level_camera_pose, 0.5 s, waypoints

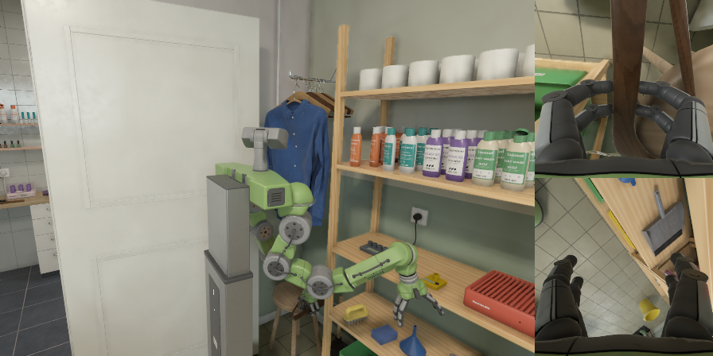R 551 697 956, 33 95 2, 95 -32 -1, 126, tips 18 -74 147, 18 74 147, -18 74 147, -18 -74 147. L 251 1130 1555, 0 100 0, -60 0 80, 26, tips 18 22 129, 18 -20 128, -18 -20 129, -18 22 129. Camera 1580, 0 20 98, 100 -1 0
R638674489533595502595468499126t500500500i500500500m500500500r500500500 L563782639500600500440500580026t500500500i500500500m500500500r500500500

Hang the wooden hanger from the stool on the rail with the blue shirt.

L563782639500600500440500580012t500484491i500525485m500526485r500472483
